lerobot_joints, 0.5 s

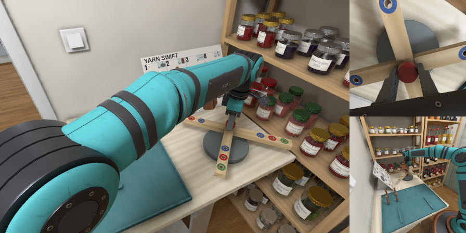R joints -41 15 84 0 80 -107, 632 489 127, 0 0 -100, -53 -85 0, 34. Base. Camera 329 -12 596, 14 77 -63, 98 -17 1
{"j1.pos": -40.6, "j2.pos": 15.2, "j3.pos": 84.4, "j4.pos": -0.1, "j5.pos": 80.1, "j6.pos": -107.2, "grip.pos": 31, "forward.pos": 0.0, "left.pos": 0.0, "turn_left.pos": 0.0}

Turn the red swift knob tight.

{"j1.pos": -40.6, "j2.pos": 15.3, "j3.pos": 84.3, "j4.pos": -0.1, "j5.pos": 80.4, "j6.pos": -38.0, "grip.pos": 20, "forward.pos": 0.0, "left.pos": 0.0, "turn_left.pos": 0.0}
